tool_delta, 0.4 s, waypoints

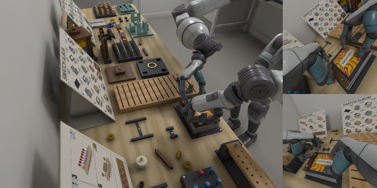R 217 578 600, 20 71 -68, -96 0 -29, 26, tips 24 26 153, 22 90 154, 9 54 91. L 215 586 482, 0 100 0, 99 0 -13, 18, tips 24 -31 133, 25 -86 135, 9 -54 93. Base. Camera 650, 0 67 74, 100 1 0

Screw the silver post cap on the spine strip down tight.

R497501502500499500499t498500500i499501500m500500499 L500499505500500496501t500502500i500499500m500500499 B500500500
